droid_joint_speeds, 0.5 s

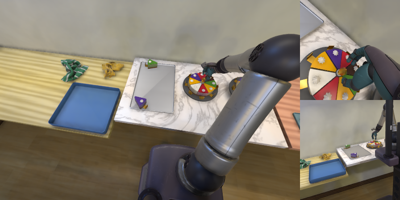R joints 20 39 5 93 36 17 -53, 635 -113 119, 0 0 -100, 100 8 0, 43, tips 15 18 124, 24 76 125, 6 76 125, -10 41 65, -21 39 59. Torso joints 728. Base. Camera 12 164 740, 53 8 -85, 15 -99 0

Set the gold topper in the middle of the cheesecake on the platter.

[0.17, -0.23, 0.02, 0.14, 0.01, 0.15, -0.10, 0.54, 0.000, 0.000, 0.000, 0.000, 0.000, 0.000, 0.000, 0.000, 0.000, 0.000, -0.002, 0.002, 0.000, 0.000, 0.003, 0.000, 0.000, 0.000, 0.000]
